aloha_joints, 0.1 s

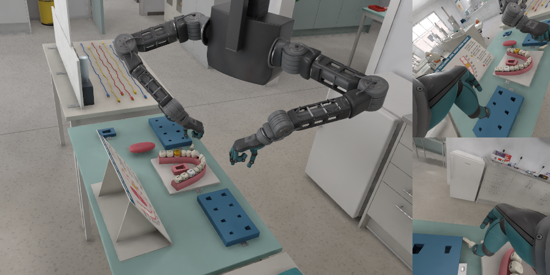R joints 73 40 -121 118 101 -49 -62, 191 -102 79, -20 -18 -96, -65 76 0, 28, tips 15 17 124, 15 77 125, 7 44 75, -10 40 66. L joints 74 85 -91 125 96 -42 -29, 414 271 243, 1 -1 -100, -50 86 -1, 28, tips 15 -17 125, 15 -77 125, 7 -44 74, -10 -40 66. Torso joints 469. Base. Camera 1443 750 1082, -71 -44 -55, -58 81 9
[1.284, 1.489, -1.589, 2.174, 1.676, -0.728, -0.499, 0.29, 0.015, -0.017, 0.125, 0.015, -0.077, 0.125, 0.007, -0.044, 0.074, -0.010, -0.040, 0.066, 1.266, 0.704, -2.116, 2.057, 1.754, -0.859, -1.086, 0.30, 0.015, 0.017, 0.124, 0.015, 0.077, 0.125, 0.007, 0.044, 0.075, -0.010, 0.040, 0.066, 0.469, 0.000, 0.000, 0.000]

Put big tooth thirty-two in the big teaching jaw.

[1.285, 1.489, -1.589, 2.174, 1.677, -0.729, -0.499, 0.29, 0.015, -0.017, 0.125, 0.015, -0.077, 0.125, 0.007, -0.044, 0.074, -0.010, -0.040, 0.066, 1.258, 0.698, -2.093, 2.016, 1.814, -0.880, -1.075, 0.24, 0.015, 0.020, 0.124, 0.015, 0.073, 0.125, 0.006, 0.044, 0.075, -0.010, 0.040, 0.067, 0.469, 0.000, 0.000, 0.000]
